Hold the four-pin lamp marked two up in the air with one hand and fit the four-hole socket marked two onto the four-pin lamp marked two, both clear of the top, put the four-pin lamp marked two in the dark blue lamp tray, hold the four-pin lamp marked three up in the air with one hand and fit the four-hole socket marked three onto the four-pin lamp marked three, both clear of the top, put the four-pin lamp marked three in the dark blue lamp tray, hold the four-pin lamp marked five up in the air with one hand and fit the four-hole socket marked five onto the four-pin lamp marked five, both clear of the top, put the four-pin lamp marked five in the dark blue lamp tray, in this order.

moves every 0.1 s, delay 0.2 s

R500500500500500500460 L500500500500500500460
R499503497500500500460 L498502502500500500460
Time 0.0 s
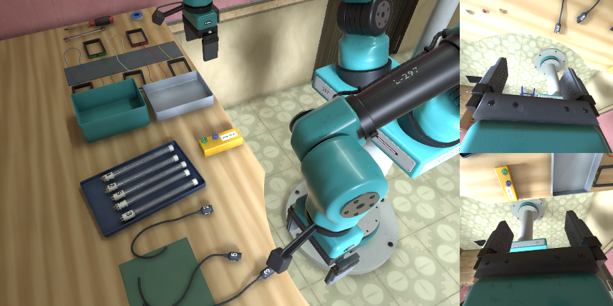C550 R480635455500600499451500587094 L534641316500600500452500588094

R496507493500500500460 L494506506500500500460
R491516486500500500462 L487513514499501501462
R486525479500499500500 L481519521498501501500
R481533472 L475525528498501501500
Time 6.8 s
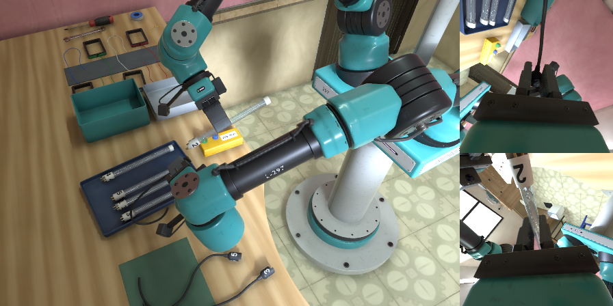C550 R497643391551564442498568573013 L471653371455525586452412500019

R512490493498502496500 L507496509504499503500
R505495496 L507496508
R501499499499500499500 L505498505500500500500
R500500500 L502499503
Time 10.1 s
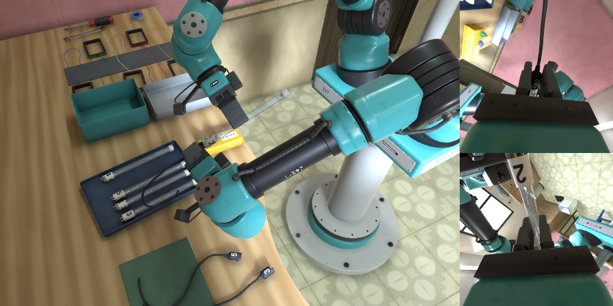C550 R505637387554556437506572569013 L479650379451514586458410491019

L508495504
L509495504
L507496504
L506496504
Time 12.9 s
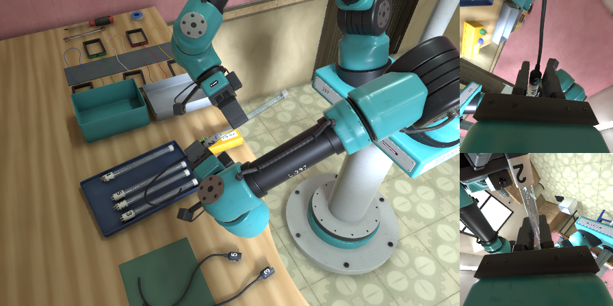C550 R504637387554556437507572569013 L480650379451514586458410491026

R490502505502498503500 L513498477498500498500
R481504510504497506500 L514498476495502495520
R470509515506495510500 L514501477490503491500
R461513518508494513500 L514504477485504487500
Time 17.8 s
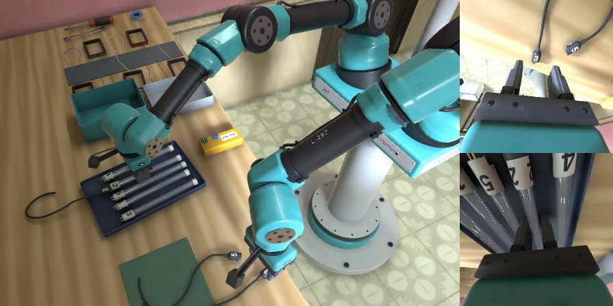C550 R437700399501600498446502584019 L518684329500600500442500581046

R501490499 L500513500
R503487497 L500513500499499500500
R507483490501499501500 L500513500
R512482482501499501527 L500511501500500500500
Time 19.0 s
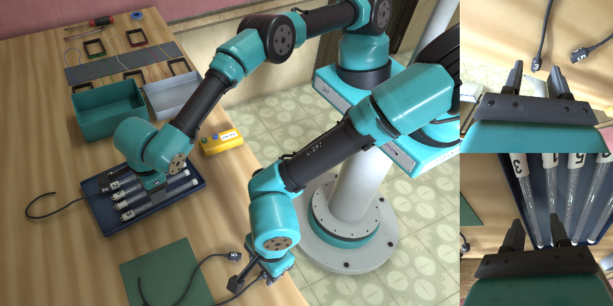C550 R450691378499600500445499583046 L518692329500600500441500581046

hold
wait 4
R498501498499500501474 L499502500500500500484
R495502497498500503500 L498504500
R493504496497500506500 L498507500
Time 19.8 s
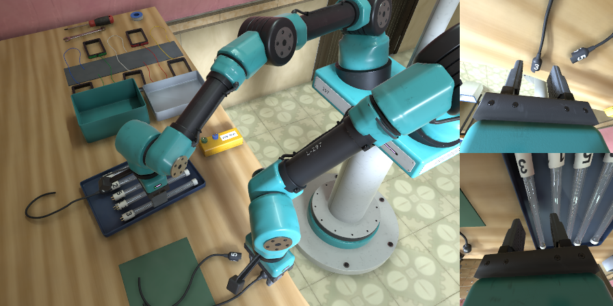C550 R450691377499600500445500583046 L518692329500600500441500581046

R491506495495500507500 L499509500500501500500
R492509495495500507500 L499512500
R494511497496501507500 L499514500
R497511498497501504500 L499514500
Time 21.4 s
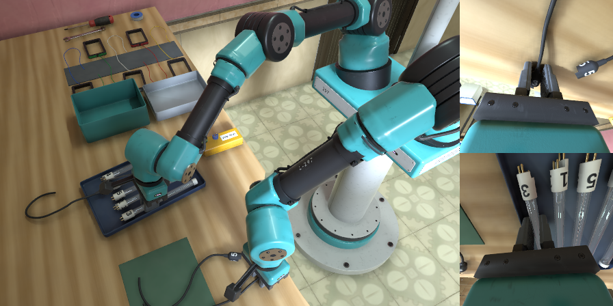C550 R446699375485598491445500584013 L517702329500600500442500581019

hold
R500497500 L499496499
R500492500 L497491498
R501486500 L493482496
R503481501 L490475493
R506477503499500498500 L488469492
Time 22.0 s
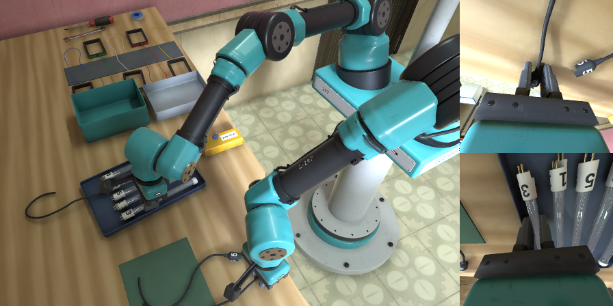C550 R446697375485598491445500584013 L517700328500600501442500581019

R510475504498500496500 L488464492
R514476504496500494500 L490459494
R518478502494499491500 L494457496
R520479501492499489500 L497453498501500500500
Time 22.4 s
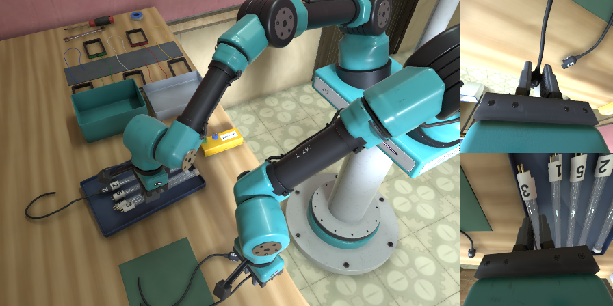C550 R449688376488599489445503584013 L512687325500600501442500581019

R522479500490500487500 L499450500503499500500
R522480499490500487500 L497451503508497501500
R523480497490500487500 L494454505514494502500
R525481496490500488500 L491461508520492504500
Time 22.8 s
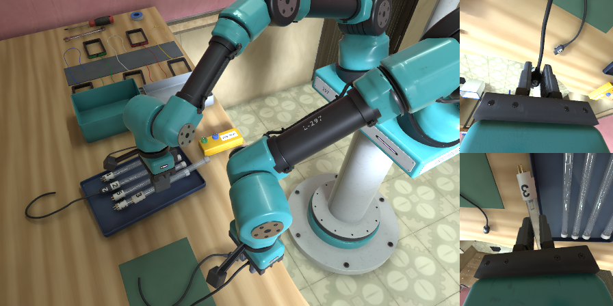C550 R457679376503597478447520582013 L510667324500600502442498581019

R526481496490500489500 L487468510525492506500
R527481494490500489500 L483476511528492508500
R527481493490501489500 L480484512529493510500
R528481493490501489500 L476492514529494513500
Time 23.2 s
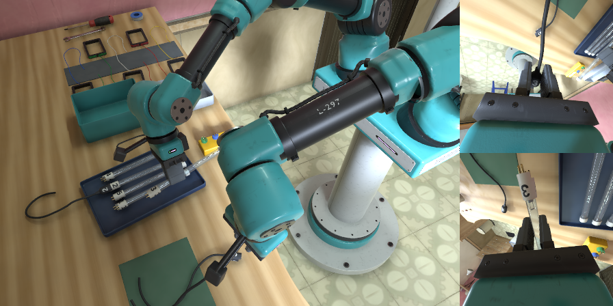C550 R468671375519591464452541578013 L506649327492595529434473571019

R528482493490501490500 L473498514527495516500
R529482492490501491500 L469506514526495518500
R529482492491502491500 L468512514525496519500
R528483492491502491500 L468518515523496520500
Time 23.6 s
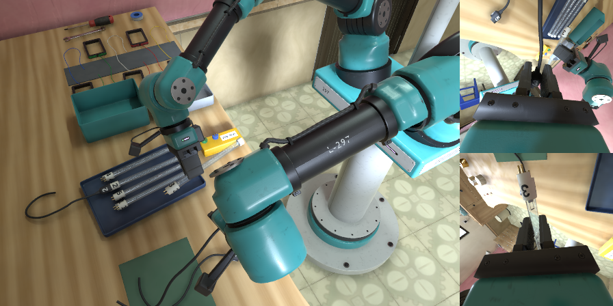C550 R480662372532581451461559571013 L496644333472573563438437546019

R528484491491502492500 L470520515520496520500
R529484490492502493500 L476519516517497517500
R528484490492502493500 L485515517512498512500
R525486492493502493500 L496509517506499507500
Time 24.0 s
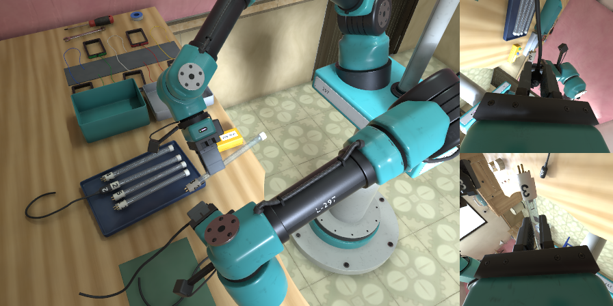C550 R492655369539569439471572563013 L483650340452538579459411518019

R521489493494502495500 L503504516503499503500
R516492495496501497500 L505501512
R509496497497500497500 L504501507
R504498498
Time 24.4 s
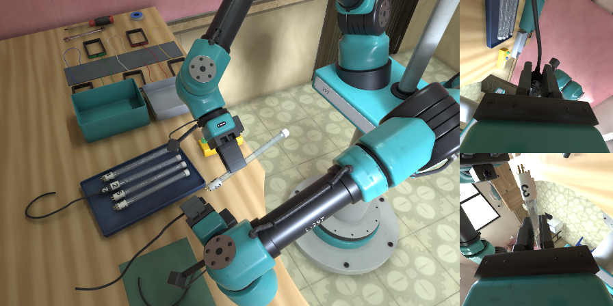C550 R503649365543559431480580556013 L480654347447522582471405506019

L500500501
hold
hold
hold
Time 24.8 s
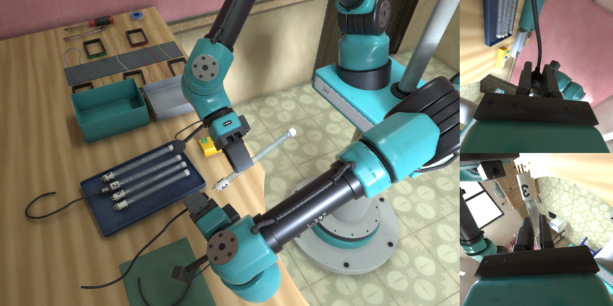C550 R506648364545556430482582554013 L481654349447522582470405506019

hold
hold
L501500501
L502501501
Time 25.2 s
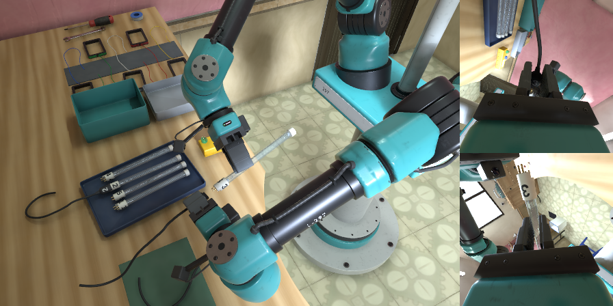C550 R506648364545556430482582554013 L481654349447522582470405506019

L504501502
L505501503
L506500504501499500500
L505501504
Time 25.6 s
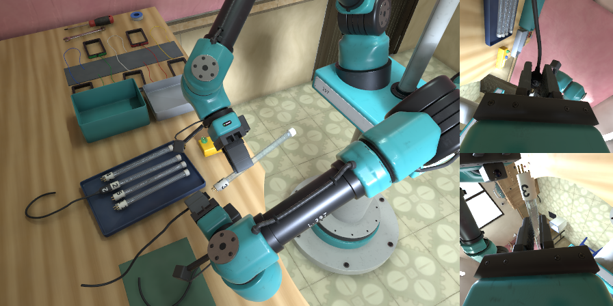C550 R506648364545556430482582554013 L482654350447522582470405506019

L504500502
hold
L501500500
hold
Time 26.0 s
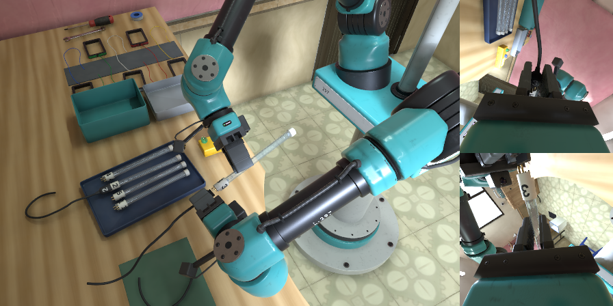C550 R506648364545556430482582554013 L484655351446521582470405505019

R500500501500501500500
hold
hold
hold
hold
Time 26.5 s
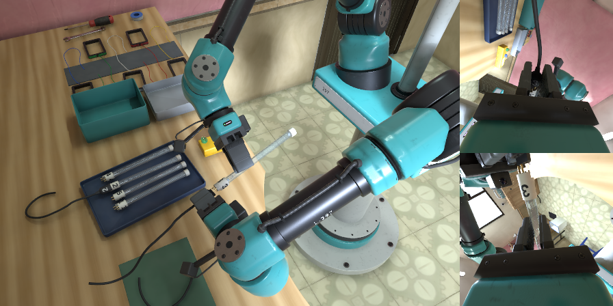C550 R506648364544556430482582554013 L484655351446521582470405505019

L501499500
L501499501500500501500
L503499502
L504499502
L505498503
L505498503
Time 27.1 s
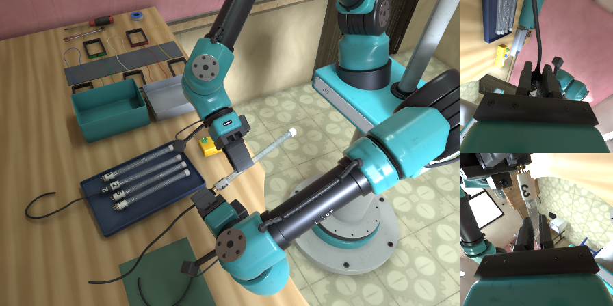C550 R506648364544555430482582554013 L484654352446520581471404505019

L506498504
L508498505
R498500499 L508497506501501500500
L508497506
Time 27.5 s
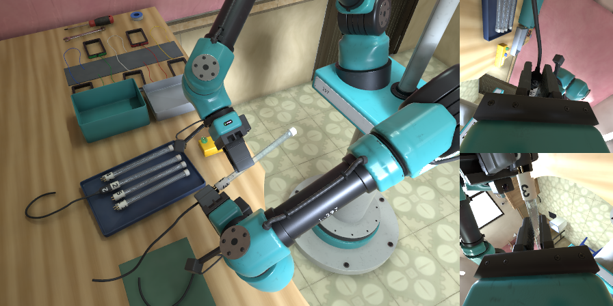C550 R506648365545555430482583554013 L486654353445521581471404505019

L507498506
L506498505
hold
hold
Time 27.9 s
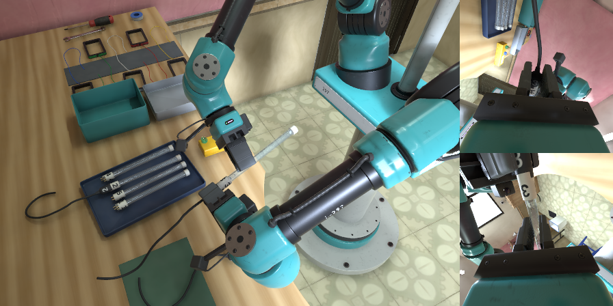C550 R507647365546555430482583553013 L488653354445521581471404504019

hold
L503499504
L501500503
L498500500
L496501498
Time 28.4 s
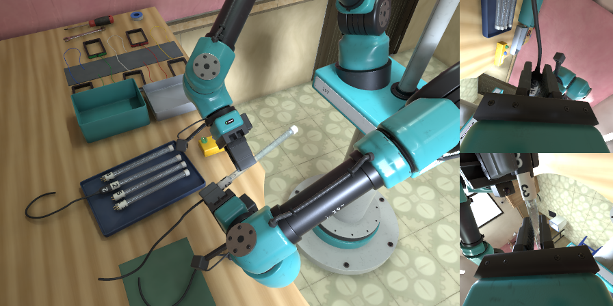C550 R507647365546555430482583553013 L488653354445520581471404504019

L496501497
L496501497
hold
hold
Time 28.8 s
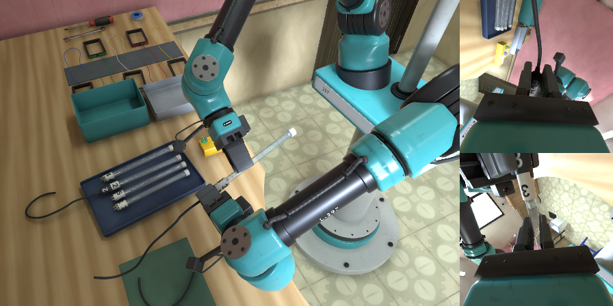C550 R506648364544556430482582554013 L486654353446520582471404504019

hold
L500500499
L502500500500499500510
L501500500500500500507
hold
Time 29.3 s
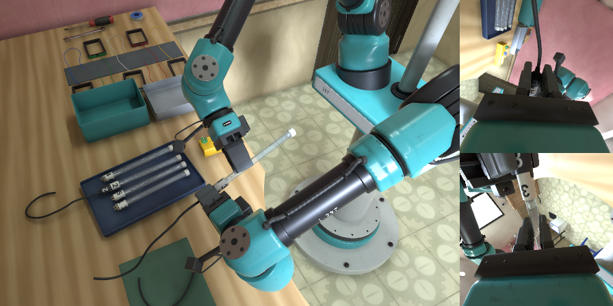C550 R506648364544556429482582554013 L486654353446520582471404504019

L500500500
hold
L502499497
L504498493
R499500500 L509497487
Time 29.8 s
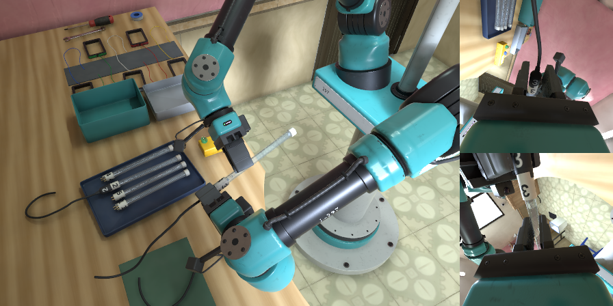C550 R506648364544556430482582554013 L487654353446520582471404504026

R496500501501499501500 L512496482499500500500
R486500503504499503500 L515496477497501498500
R476500505506498505500 L516497476493503496520
R463502507509497508500 L515501478487506493500
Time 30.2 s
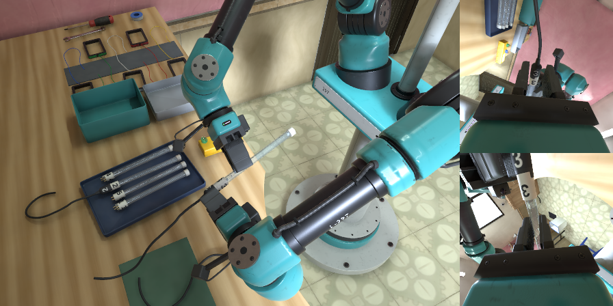C550 R505648364544556430482582554013 L490653348446520582471404505026

R452505510512497511500 L513504481482508490500
R446508512515497514500 L512508485478511489500
R445512512517497516500 L511511487476512489500
R445518511518498518500 L508514490474513490500
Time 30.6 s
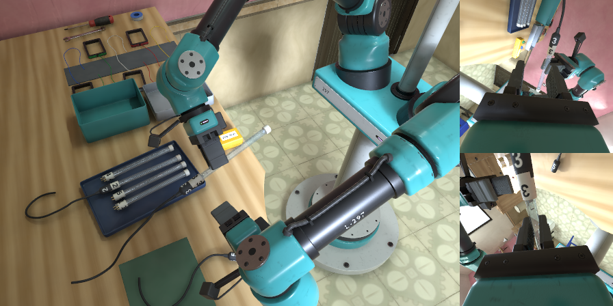C550 R490649368539570440470571564013 L497653338456540580463410524046

R448524510518498519500 L507516493473514492500
R453531510518499520500 L505519497473516494500
R457537509518500521500 L503522499474517495500
R466541507515500520500 L501524502475517497500
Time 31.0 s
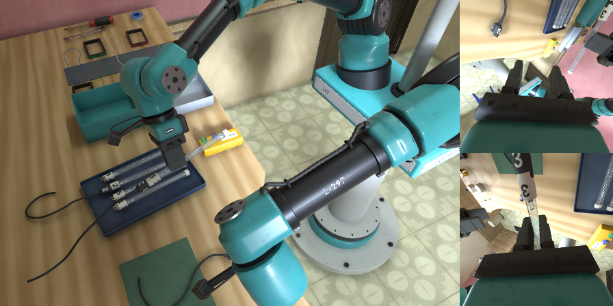C550 R466656372521590462453543577013 L501658333478572566459432561046

R472545505513500518500 L499526505475518498500
R479546503510500514500 L497528509475520500500
R486542501506500510500 L496530511476520501500
R493530501 L495529513479519502500
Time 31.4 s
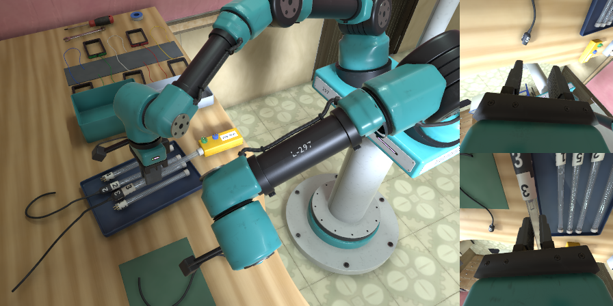C550 R451673376494599484445510583013 L502668334496593537476463590046

R497520500501500502500 L494527513482517502500
R499510500 L495520511487513502500
L496512507492508502500
R500500500 L498506504
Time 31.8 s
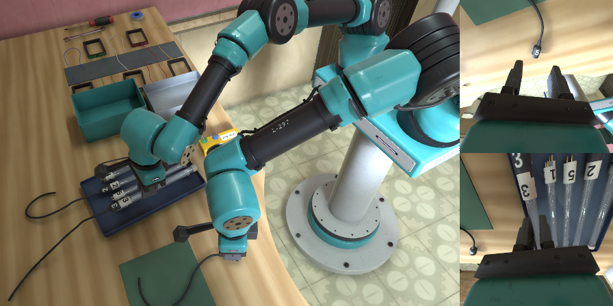C550 R446687376485598490445500584013 L500681338501600507504493600046

L499502502499501500500
L500500500
hold
hold
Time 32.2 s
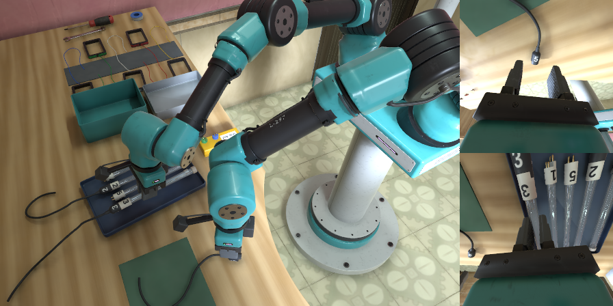C550 R446687376485598490445500584013 L499684340499600500511500599046

hold
R500502500
R501504499
R501508499
R500512499
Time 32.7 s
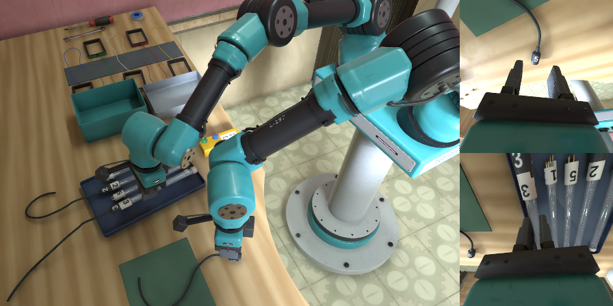C550 R446688376485598490445500584013 L499684340500600500511500599046

R500515500
R500514500499499499500
R500512500
R500511500500500500500
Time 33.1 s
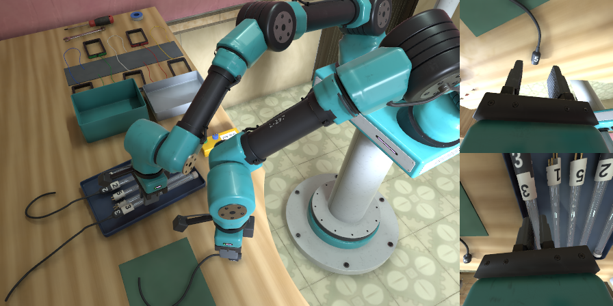C550 R447693376485598490445500584013 L499684340499600500511500599046

R500509500
R500508500
R500505500
R500503500
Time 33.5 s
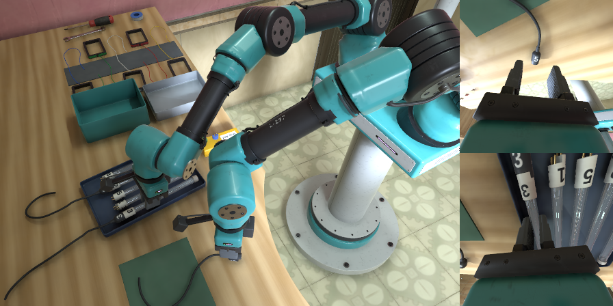C550 R447698376486598490445500583013 L499684340500600500511500599046

hold
R501501500500500499510
R501500500500500499506
R500500500
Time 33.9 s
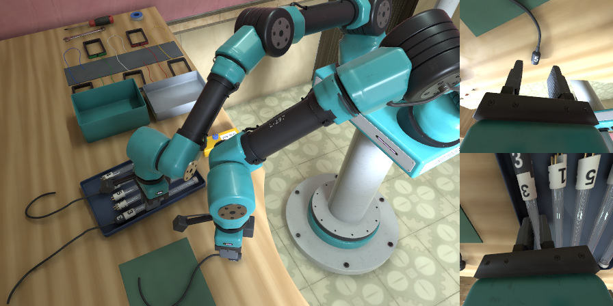C550 R447699376485598490445501583015 L499684340500600500511500599046

hold
hold
hold
hold
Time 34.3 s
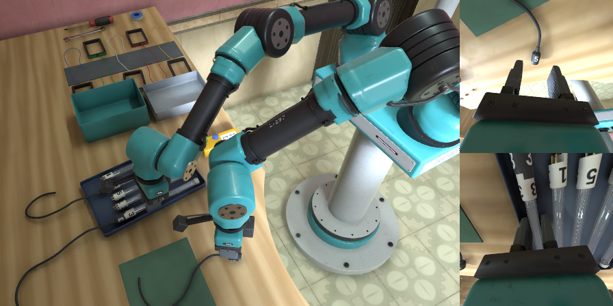C550 R447699376486598490445501583019 L499684340500600500511500599046

R500497500 L500504500
R500494500 L500509500
R499489501 L500512501
R497485504501500500527 L500514501
R494483512503501498500 L500513500
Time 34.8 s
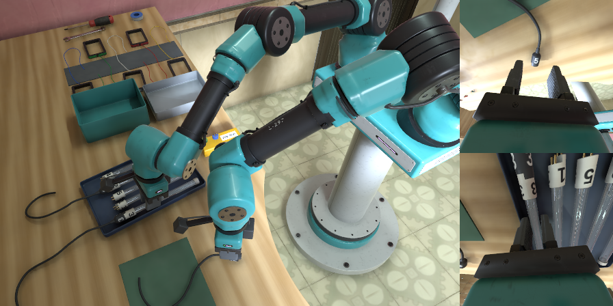C550 R447697376486598490445501583019 L499687340500600500511500599046

R490484520505501495500 L500510500
R486489526505500493500 L500505500
R486495526505500492500
R488500520504500493500
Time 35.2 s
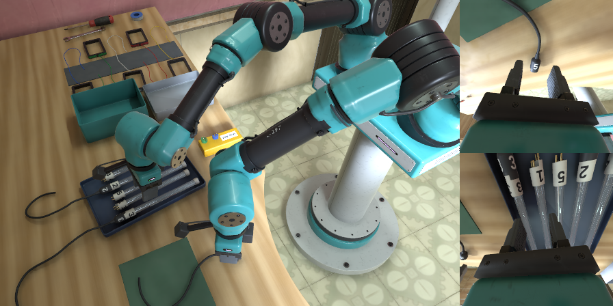C550 R443690382491599495445499584046 L499691340500600500511500599046

R492503512503500495500
R496502506
hold
hold
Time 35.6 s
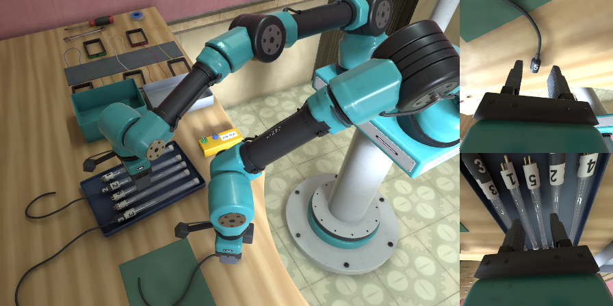C550 R439690389499600500445500584046 L499692340500600500511500599046

hold
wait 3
R500502501500500500476 L500502500500500500484
R499504501 L500505500
R499507501 L500508500500501499500
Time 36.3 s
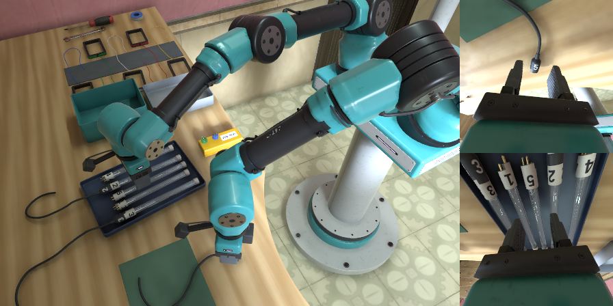C550 R439690390499600500445500584046 L499692340500600500511500599046

R500510501 L500510500
R500512501501500499500 L499513500
R500514501 L499514500
R500514500500500500500 L500514500
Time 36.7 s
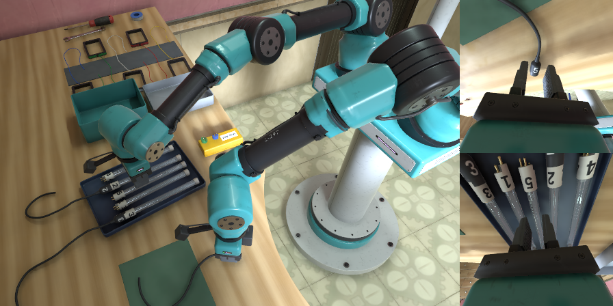C550 R438693390499600500445500584022 L499695340500600500512500599030

R499511500 L500512500
R500508500 L500509500
R500505500 L500504500
R500502500 L500502500
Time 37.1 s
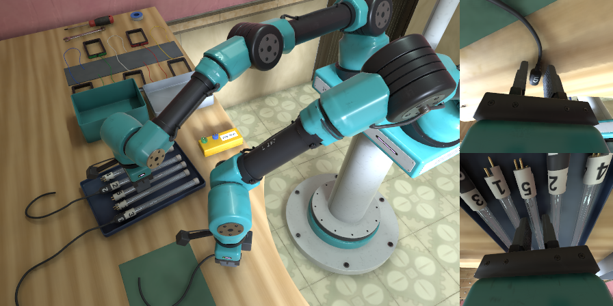C550 R438699390500600500445500584022 L499701340500600500512500599030

hold
hold
R500500500500500500478 L500499500500501500470
hold
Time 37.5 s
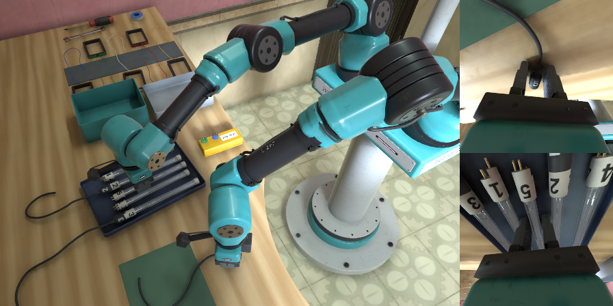C550 R438700390500600500445500584022 L499702340500600500512500599030

hold
hold
hold
hold
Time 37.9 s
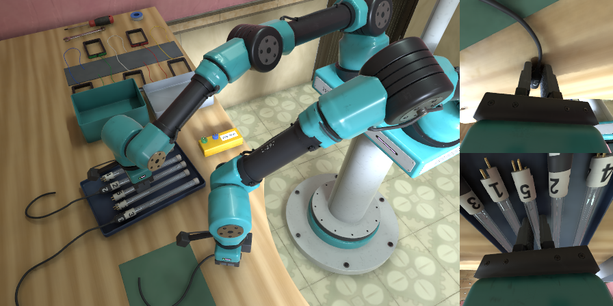C550 R438700390500600500445500584013 L499702340500600500513500599019

R500496500 L500495500
R500492500 L500487500
R503484502 L500475500
R508479504500500499500 L500466501500499500500
R514474507498500496500 L500459501502498500500
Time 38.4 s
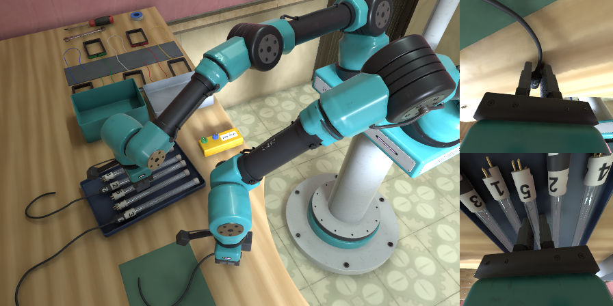C550 R438698390500600500445500584013 L499699340500600500513500599019

R519474509496500492500 L499458501506495499500
R522476508494499487500 L498463503511491498500
R524479506492499481500 L496469505516487497500
R524481504489500478500 L495476506521484497500
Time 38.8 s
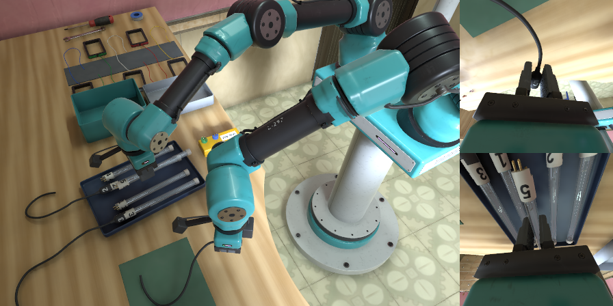C550 R444688393505600497445505584013 L499683341500600504509496600019

R523480502487500477500 L494479507525483497500
R523480500486500477500 L492482508526483498500
R522480498486500477500 L490483508527483499500
R521478497485501478500 L489482508527484501500
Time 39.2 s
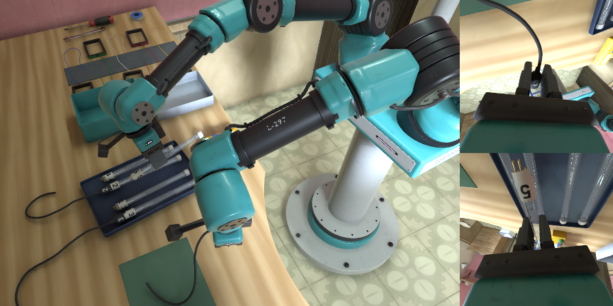C550 R454679395534593483450533580013 L497671343500595533486468594019

R522478497484502478500 L488483507528484502500
R522476496483503479500 L486482508528485503500
R521476495483503479500 L485483508528485504500
R520475494482504480500 L484484508528486505500
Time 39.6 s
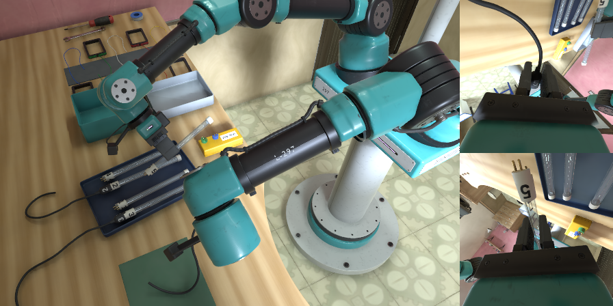C550 R464670394560571465467563570013 L492663347487575565467435568019

R519475493482505481500 L483484507528486507500
R518474493482506481500 L481485507528486508500
R518474492481507482500 L480485507528487509500
R517473491481509483500 L480486507527487511500
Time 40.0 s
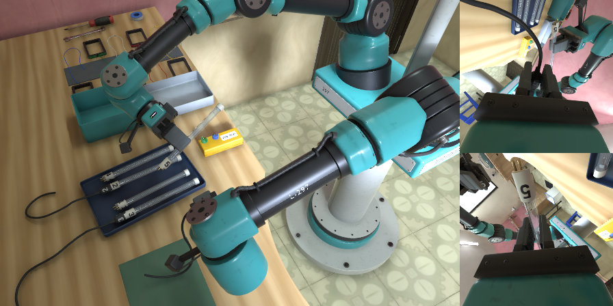C550 R473660392574540446492585553013 L485655351467542585463412529019

R517473491481510483500 L479487506527487512500
R515473491482511485500 L478488506526487512500
R515473489482512485500 L478489506525487513500
R515472488482512486500 L478490507523487514500
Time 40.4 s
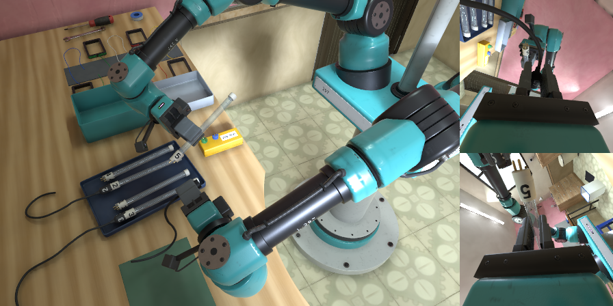C550 R481648388572504431521594527013 L476648354447500585476404485019

R515473487482513487500 L480491507522488514500
R514475488484514488500 L485491509518490512500
R511480490487512490500 L492491511513493509500
R508485492490509492500 L499492514507496505500
